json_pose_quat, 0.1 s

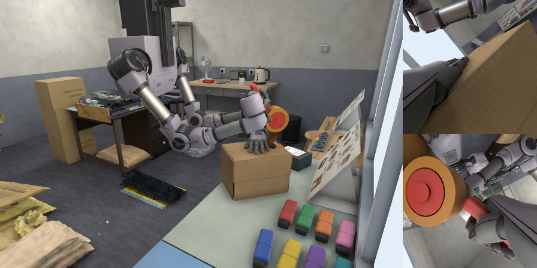R 552 58 425, 58 78 23, -66 62 -42, 0, tips 27 72 99, 24 83 124, 5 28 75, -10 26 72, -24 22 61. L 494 33 134, 6 -45 -89, -10 89 -45, 29, tips 51 -106 74, 30 -145 95, 5 -154 101, -20 -146 96, -44 -122 85. Base. Camera 606 -1015 646, -31 88 -35, 95 32 -3
{"right": {"position": [0.552, 0.058, 0.425], "rotation": [0.763, -0.394, 0.478, 0.185], "gripper": 0.000, "thumb": [0.027, 0.072, 0.099], "index": [0.024, 0.083, 0.124], "middle": [0.005, 0.028, 0.075], "ring": [-0.010, 0.026, 0.072], "little": [-0.024, 0.022, 0.061]}, "left": {"position": [0.494, 0.033, 0.134], "rotation": [0.016, -0.056, 0.971, -0.231], "gripper": 0.029, "thumb": [0.051, -0.106, 0.074], "index": [0.030, -0.145, 0.095], "middle": [0.005, -0.154, 0.101], "ring": [-0.020, -0.146, 0.096], "little": [-0.044, -0.122, 0.085]}, "base": [0.000, 0.000, 0.000]}

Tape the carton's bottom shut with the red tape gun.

{"right": {"position": [0.550, 0.056, 0.416], "rotation": [0.748, -0.395, 0.497, 0.192], "thumb": [0.029, 0.086, 0.086], "index": [0.024, 0.082, 0.124], "middle": [0.005, 0.028, 0.074], "little": [-0.024, 0.020, 0.057]}, "left": {"position": [0.491, 0.035, 0.126], "rotation": [0.013, -0.057, 0.973, -0.225], "gripper": 0.026, "thumb": [0.052, -0.105, 0.074], "index": [0.030, -0.143, 0.098], "middle": [0.005, -0.149, 0.106], "ring": [-0.020, -0.144, 0.099], "little": [-0.044, -0.122, 0.086]}}
